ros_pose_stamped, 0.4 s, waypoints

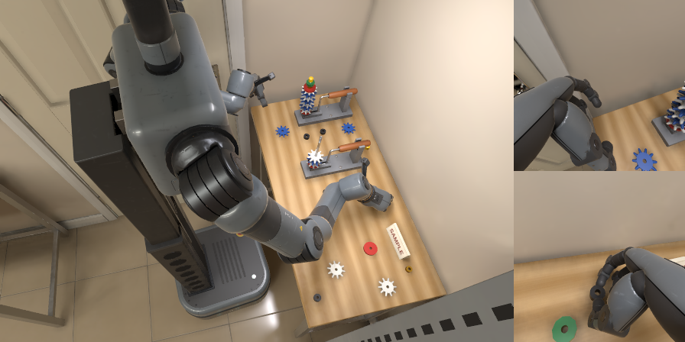R 603 -118 14, 19 38 -90, 74 -67 -12, 8, tips 18 28 107, 25 62 109, 6 44 72, -13 40 64. L 331 308 169, 39 -12 -91, -4 -99 11, 36, tips 17 -10 113, 27 -82 114, 6 -43 75, -13 -40 67. Base. Camera 72 -495 1129, 13 47 -87, 95 -30 -2
right_pose: {position: {x: 0.6032, y: -0.1177, z: 0.0144}, orientation: {x: -0.897, y: -0.383, z: -0.168, w: 0.141}}
right_gripper: {position: 0.0082}
right_thumb: {thumb_x: 0.0177, thumb_y: 0.0283, thumb_z: 0.1069}
right_index: {index_x: 0.0253, index_y: 0.0621, index_z: 0.1085}
right_middle: {middle_x: 0.0056, middle_y: 0.0439, middle_z: 0.0724}
right_ring: {ring_x: -0.0132, ring_y: 0.0403, ring_z: 0.0643}
left_pose: {position: {x: 0.3311, y: 0.3084, z: 0.1691}, orientation: {x: 0.978, y: -0.009, z: 0.199, w: 0.059}}
left_gripper: {position: 0.0360}
left_thumb: {thumb_x: 0.0169, thumb_y: -0.0102, thumb_z: 0.1127}
left_index: {index_x: 0.0271, index_y: -0.0821, index_z: 0.1144}
left_middle: {middle_x: 0.0056, middle_y: -0.0434, middle_z: 0.0746}
left_ring: {ring_x: -0.0131, ring_y: -0.0404, ring_z: 0.0665}
base: {forward: 0.0000, left: 0.0000, turn_left: 0.000}

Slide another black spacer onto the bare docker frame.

right_pose: {position: {x: 0.5676, y: -0.0796, z: 0.0864}, orientation: {x: -0.898, y: -0.380, z: -0.169, w: 0.141}}
right_gripper: {position: 0.0000}
right_thumb: {thumb_x: 0.0182, thumb_y: 0.0319, thumb_z: 0.1066}
right_index: {index_x: 0.0254, index_y: 0.0591, index_z: 0.1072}
right_middle: {middle_x: 0.0056, middle_y: 0.0440, middle_z: 0.0675}
right_ring: {ring_x: -0.0132, ring_y: 0.0403, ring_z: 0.0601}
left_pose: {position: {x: 0.3306, y: 0.3082, z: 0.1692}, orientation: {x: 0.978, y: -0.009, z: 0.200, w: 0.059}}
left_gripper: {position: 0.0357}
left_thumb: {thumb_x: 0.0168, thumb_y: -0.0102, thumb_z: 0.1126}
left_index: {index_x: 0.0269, index_y: -0.0824, index_z: 0.1145}
left_middle: {middle_x: 0.0056, middle_y: -0.0434, middle_z: 0.0747}
left_ring: {ring_x: -0.0131, ring_y: -0.0404, ring_z: 0.0667}
base: {forward: -0.0001, left: 0.0000, turn_left: 0.000}
